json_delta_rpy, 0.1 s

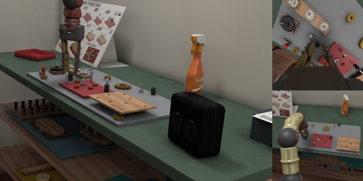R 581 224 67, 0 -1 -100, 75 -66 0, 31. Base. Camera 68 -1362 435, 44 86 -26, 89 -44 7

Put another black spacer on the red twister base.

{"arm": {"position": {"x": 0.5, "y": 0.2, "z": -5.8}}}
